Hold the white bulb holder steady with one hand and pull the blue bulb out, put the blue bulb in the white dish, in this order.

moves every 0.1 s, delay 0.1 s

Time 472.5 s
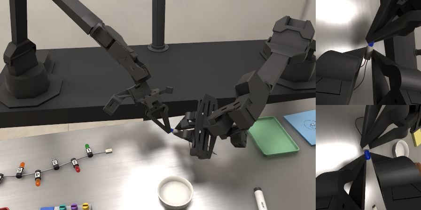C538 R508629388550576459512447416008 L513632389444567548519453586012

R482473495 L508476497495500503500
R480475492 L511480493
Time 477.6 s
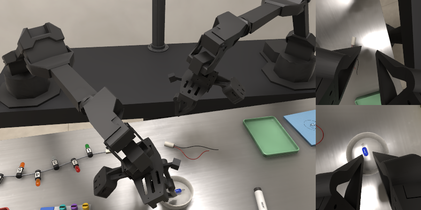C538 R509633348552585507518497402019 L515621396473596509536502593030

R471427507
R473442508
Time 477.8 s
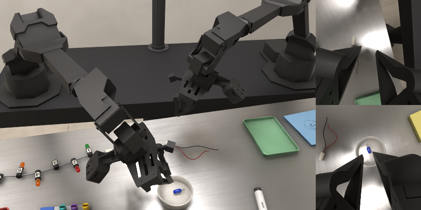C538 R506624348554584506518495402019 L515621396473596509536502593030

R481457506
hold
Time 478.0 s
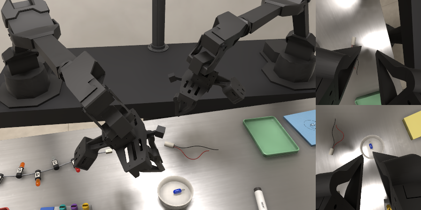C538 R501616350554584505518495402019 L515621396473596509536502593030

hold
R498477500
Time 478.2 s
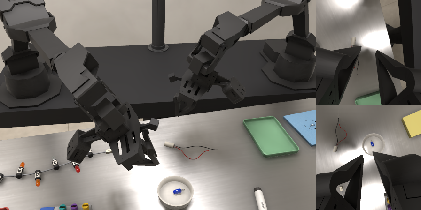C538 R500615351554584505518495402019 L515621396473596509536502593030

hold
hold
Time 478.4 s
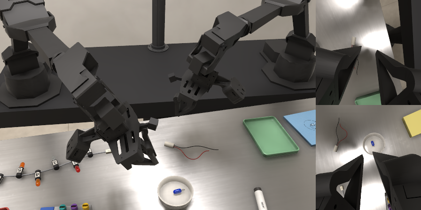C538 R500615351554584506518495402019 L515621396473596509536502593030

hold
hold
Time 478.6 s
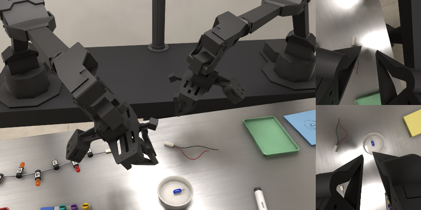C538 R500615351554584506518495402019 L515621396473596509536502593030

hold
hold
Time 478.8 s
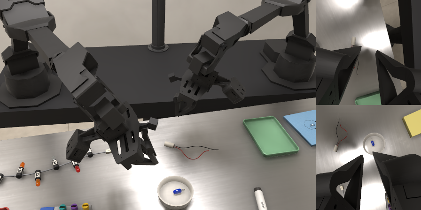C538 R500615351554584506518495402019 L515621396473596509536502593030

hold
hold
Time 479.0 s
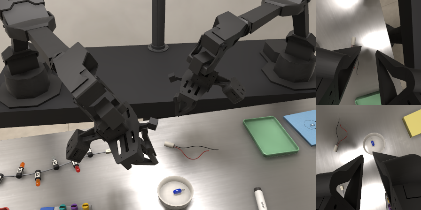C538 R500615351554584506518495402019 L515621396473596509536502593030

hold
hold
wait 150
done
